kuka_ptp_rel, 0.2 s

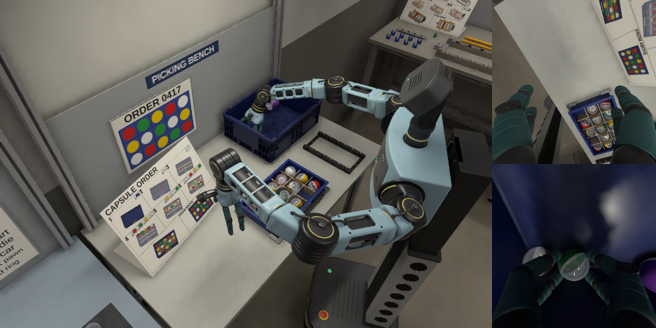R joints 77 38 -92 44 -78 58 26, 660 -339 50, 29 21 -93, -88 45 -17, 32, tips 19 -24 131, 19 24 131, -19 24 131, -19 -24 131. L joints 107 43 -101 78 -78 94 -16, 550 254 250, 0 0 -100, 64 -77 0, 112, tips 18 66 131, 19 -66 131, -19 -66 131, -19 66 131. Torso joints 758. Base. Camera 311 874 1160, 19 -66 -72, -96 -28 0

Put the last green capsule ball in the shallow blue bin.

R: PTP_REL {A1 -0.01, A2 -0.04, A3 0.01, A4 -0.08, A5 0.02, A6 0.01, A7 -0.05}
R: GRIP(16.8)
R: SET_thumb({thumb_x 0.0, thumb_y 2.8, thumb_z -0.7})
R: SET_index({index_x 0.0, index_y -5.2, index_z -1.3})
R: SET_middle({middle_x 0.0, middle_y -5.3, middle_z -1.3})
R: SET_ring({ring_x 0.0, ring_y 6.8, ring_z -1.7})
L: PTP_REL {A1 -0.01, A2 -0.04, A3 0.00, A4 -0.05, A5 0.00, A6 0.00, A7 -0.01}
